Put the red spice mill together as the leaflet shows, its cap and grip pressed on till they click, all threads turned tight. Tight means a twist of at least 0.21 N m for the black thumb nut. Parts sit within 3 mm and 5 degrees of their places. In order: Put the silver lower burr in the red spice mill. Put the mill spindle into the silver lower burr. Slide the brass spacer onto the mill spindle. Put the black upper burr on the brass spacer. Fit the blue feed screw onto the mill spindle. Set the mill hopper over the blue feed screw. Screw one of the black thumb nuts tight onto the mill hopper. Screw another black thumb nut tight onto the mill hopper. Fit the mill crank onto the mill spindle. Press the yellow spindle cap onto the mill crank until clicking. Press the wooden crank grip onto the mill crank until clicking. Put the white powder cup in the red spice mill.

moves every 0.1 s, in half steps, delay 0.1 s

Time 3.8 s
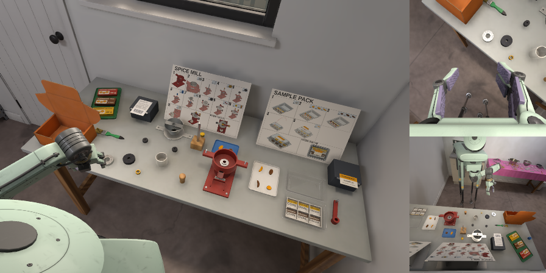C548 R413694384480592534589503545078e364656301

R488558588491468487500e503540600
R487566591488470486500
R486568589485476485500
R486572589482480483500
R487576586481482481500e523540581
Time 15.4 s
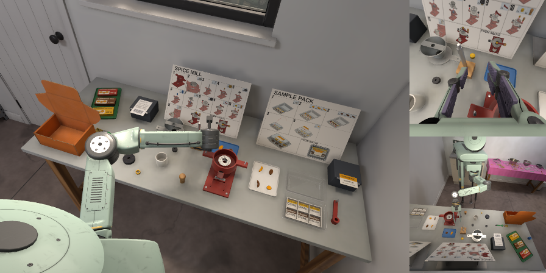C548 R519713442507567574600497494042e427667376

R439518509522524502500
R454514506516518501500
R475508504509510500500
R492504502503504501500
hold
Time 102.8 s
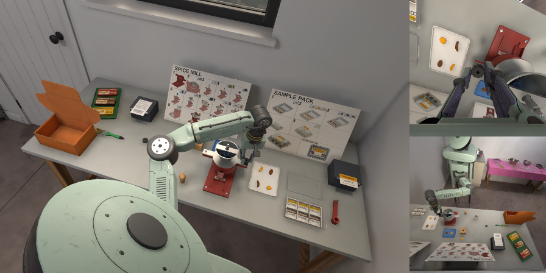C548 R564713411500600500401500515027e481672382

R500504503503618500500e496486496
R500504503503616500500
R502502504501618501500e503512503
R502502504501618501500e501506501
R502502504501614499500e500486497
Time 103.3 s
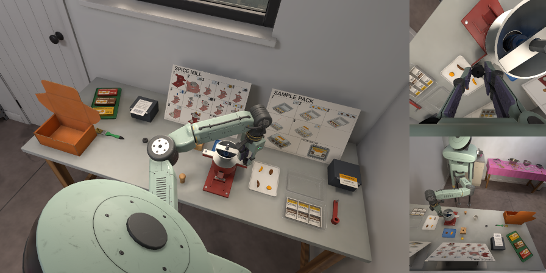C548 R564713411500600499463500593027e481672382

R502502504501616499500e497490497
R502502504501616499500
R503502503503616500500e500514503
R503502503501616499500e499496499
R503502503501616499500e496488496
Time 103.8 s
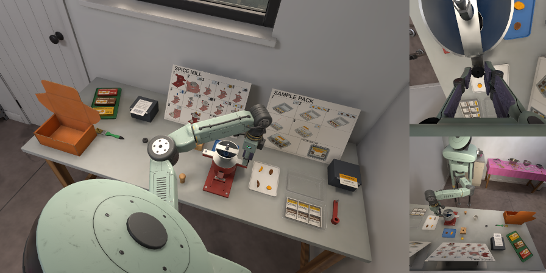C548 R564713411500600500561501580027e481671382

R503502503501616499500e499496499
R503502503501618499500
R501502501501616499500e500510503
R501502501501616499500e496488496
R501502501501616499500e493490496
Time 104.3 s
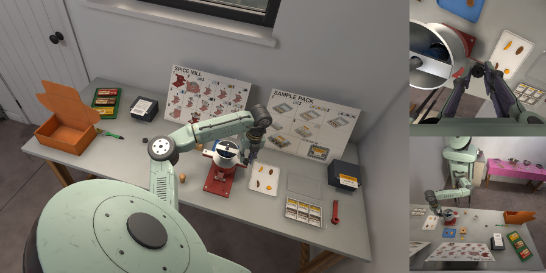C548 R564713411499600500599500489027e481671382

R501502501501616499500
R501502501500608500500e502516504
R501502501500568500500
hold
hold
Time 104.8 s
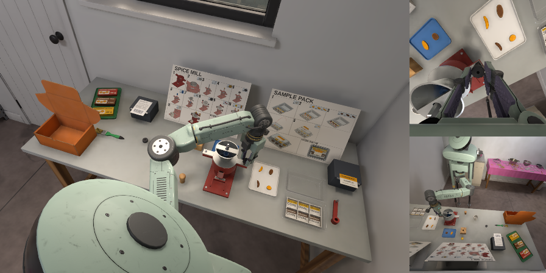C548 R564713411500600500559500419027e481672382

hold
R500502500500500500510
R500502500500500500508
hold
hold
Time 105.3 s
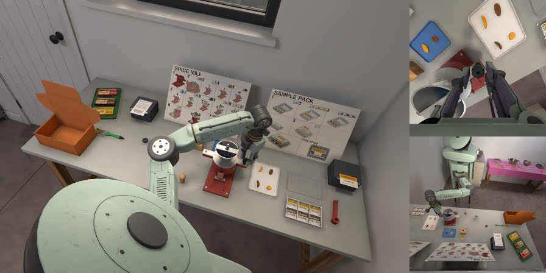C548 R564713411500600500559500419035e481672383

R500500500500476500500
R500500500500430500500e496488496
R500500500500396500500
R500498500500388500500e497482495
R503500500500384497500
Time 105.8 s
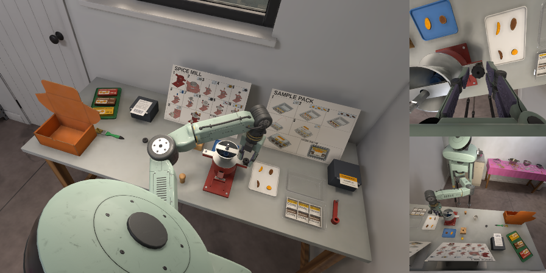C548 R564713411500600500595500469035e481670382

R500500500500384500500e495478493
R500500500499384499500
R500498500500382500500e498476493
R500500500500382500500
R500498500500384500500e499474492
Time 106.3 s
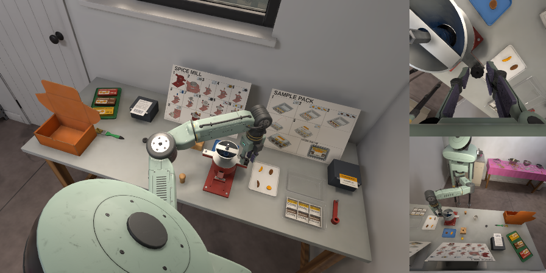C548 R564713411500600500575500567035e480665380

R500500500499382499500
R500500500499384499500e496472489
R500502500500382500500e501480493
R500500500500382500500e499498499
R500500500499384499500
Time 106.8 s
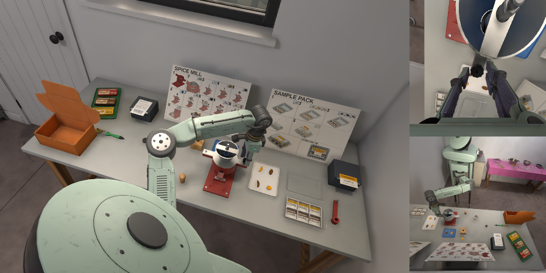C548 R564713411500600500479500598035e480660379

R499500501499384499500
R500500500500382500500e500502500
R500500500500382500500
R500500500500384500500
R500498500500386500500e500500500
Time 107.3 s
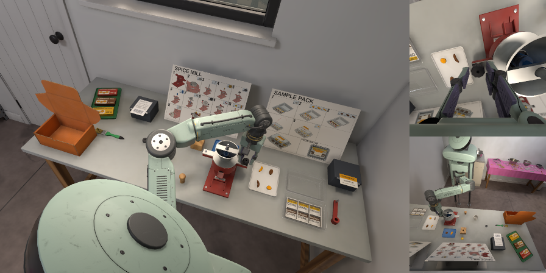C548 R564713411500600500408500540035e480660379

R500500500499386499500
R500502500499386499500e500506503
R499500501500382500500
R500500500500384500500
R500500500500386500500e497502500
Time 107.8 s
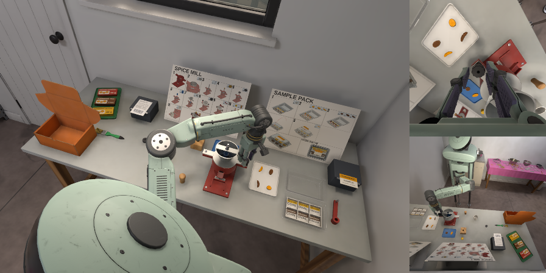C548 R564713411500600500426500433035e480659378

R500500500499384499500
R500500500499408499500
R500500500500452500500
R500500500500486500500
hold
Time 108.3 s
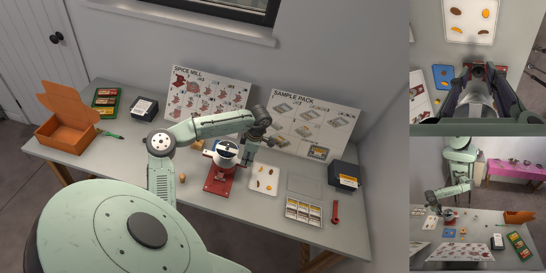C548 R564713411500600500479500402035e480659378

R500500500
R500500500500500500481
hold
R500500500
hold
hold
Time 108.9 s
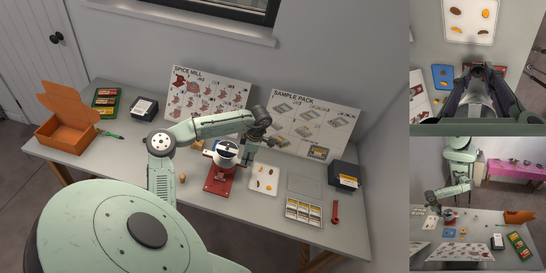C548 R564713411500600500479500402027e480659378

hold
R500500503500508500500
R500500503500544500500
R500500503501584499500
R500500503501606499500e498526509
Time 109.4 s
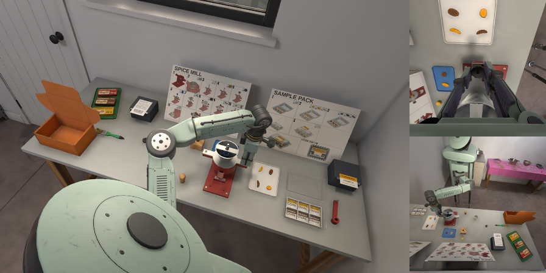C548 R564713411500600500468500405027e480660379

R500500503503606500500
R500500503503608500500e500518506
R500500503501610499500
R500498503501610499500e500518506
R500498503501610499500
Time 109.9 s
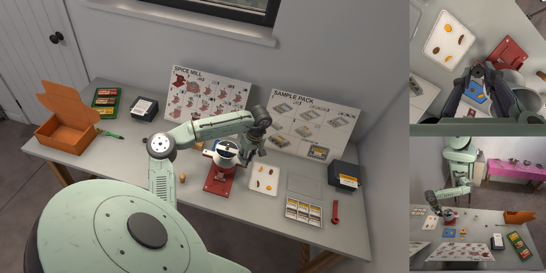C548 R564713411500600499402500481027e480667381

R500498503503610500500e503516505
R500498503503612500500
R500498503501608499500e502514504
R500498503501610499500
R500498503501610499500e497504500
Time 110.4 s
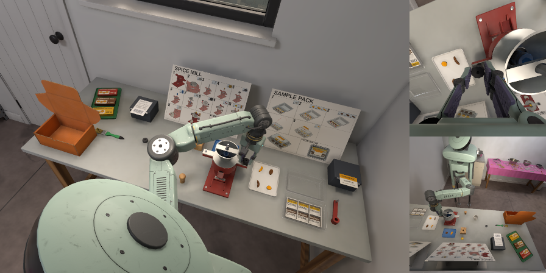C548 R564713411500600500430500571027e481672382

R500498503501608499500e498484496
R500498503501610499500
R502498504501610499500e501504501
R502498504501610499500
R502498504501608499500e501504501
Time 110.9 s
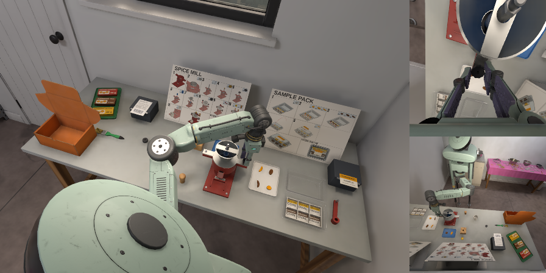C548 R564713411500600499510501599027e481671382

R502498504503610500500e498484496
R500498503503610500500e496486496
R502498504501610499500
R502498504501610499500e500512503
R503498503501610499500e499496499
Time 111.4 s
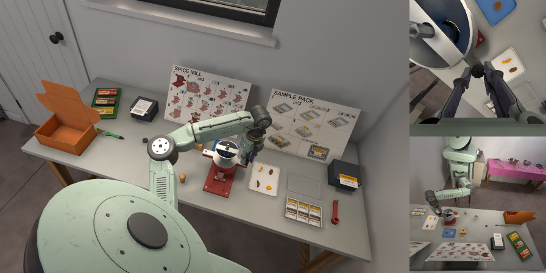C548 R564714411500600499592500539027e481672382

R500498503503610500500e498484496
R500498503501608499500e499494499
R500498503501610499500
R501498501501610499500e502514504
R501498501501602499500
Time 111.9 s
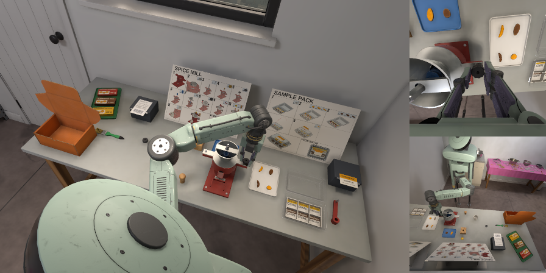C548 R564714411500600500584500445027e481672383

R501498501501566499500
R500498503501528499500
hold
hold
R501498501500500500510
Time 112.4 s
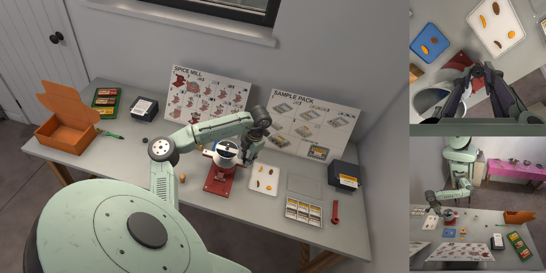C548 R564714411500600500556500417027e481674383

R501498501500500500508
hold
hold
R499500501501492499500
R500500500501452499500e497488497
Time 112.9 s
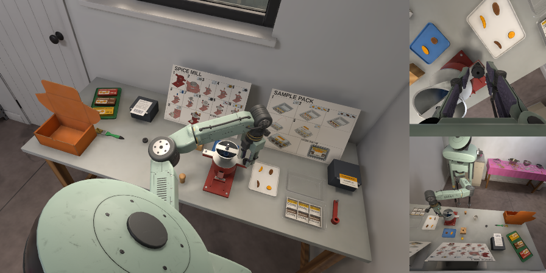C548 R564713411500600500556500417035e481674383

R500500500500410500500
R500498500500388500500e497480495
R500500500499386499500
R500500500499382499500e497480495
R500500500499384499500
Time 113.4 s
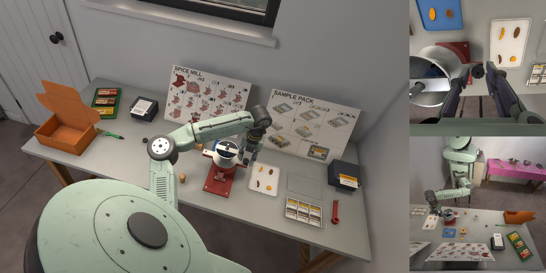C548 R564713411501600500599499487035e480670382

R500500500500384500500e498476493
R500500500500386500500
R500500500500384500500e502476494
R500500500499382499500
R500500500499384499500e501476493
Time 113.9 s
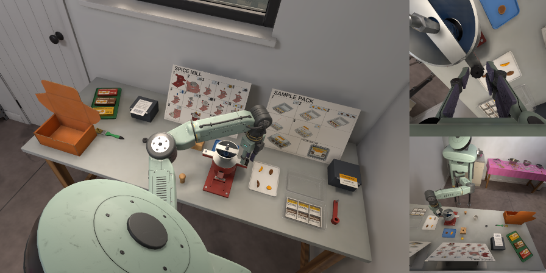C548 R564713411500600501561499579035e480664380

R500500500499384499500
R500498500500384500500e501472490
R499500499500382500500e501488496
R500500500500382500500
R500500500499386499500
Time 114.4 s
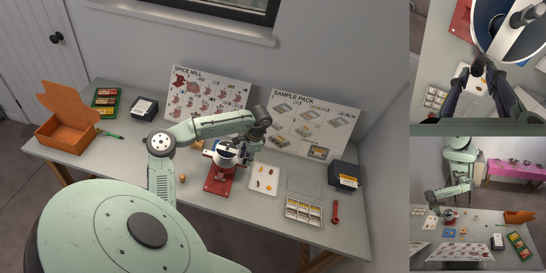C548 R564713411500600501462500592035e480660379

R500498500499382499500e501500501
R500498500499382499500
R500502500500382500500
R499502501500384500500e500508503
R500500500500384500500
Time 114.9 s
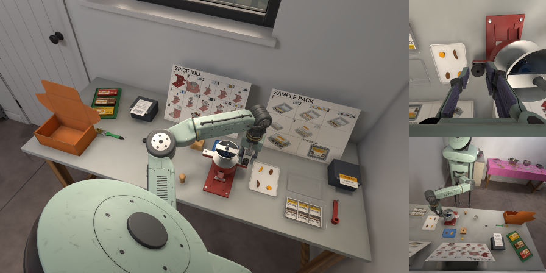C548 R564713411500600500401500512035e480660379

R500500500499386499500
R500500500500386500500e499504501
R500498500500382500500
R500500500499384499500
R500500500499392499500e499478492
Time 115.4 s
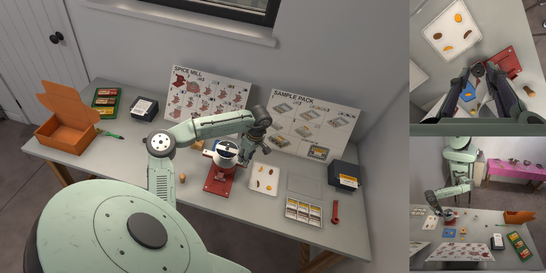C548 R564713411500600500439500421035e480660379

R500502500500430500500
hold
R500502500500496500500
hold
R499500499500500500481
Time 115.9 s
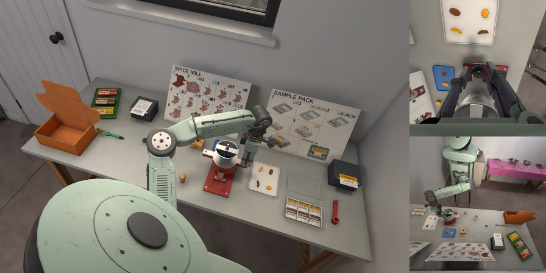C548 R564714411500600500477500403035e480657378

R500500500
hold
hold
hold
hold
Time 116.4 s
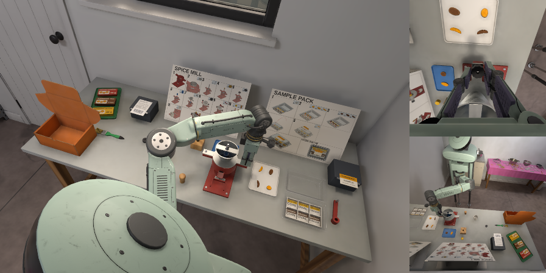C548 R564714411500600500477500403027e480657378

R500500503500526500500
R500500503500570500500
R500498503500604500500e501522508
R500498503501616499500
R500498503501618499500e499522507
